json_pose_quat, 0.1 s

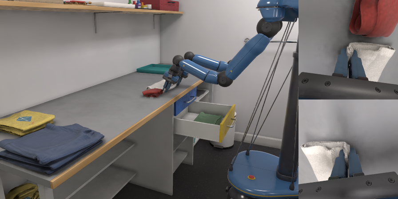R 682 -13 819, 41 0 -91, -91 -1 -41, 10. L 684 194 819, 41 0 -91, 91 1 41, 10. Base. Camera -25 1768 1273, 45 -85 -29, -89 -46 -2
{"right": {"position": [0.682, -0.013, 0.819], "rotation": [0.149, -0.694, 0.689, -0.148], "gripper": 0.010}, "left": {"position": [0.684, 0.194, 0.819], "rotation": [0.149, 0.687, 0.696, 0.148], "gripper": 0.010}, "base": [0.000, 0.000, 0.000]}

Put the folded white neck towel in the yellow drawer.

{"right": {"position": [0.683, -0.013, 0.821], "rotation": [0.150, -0.694, 0.689, -0.149], "gripper": 0.005}, "left": {"position": [0.684, 0.194, 0.821], "rotation": [0.150, 0.687, 0.695, 0.149], "gripper": 0.006}}
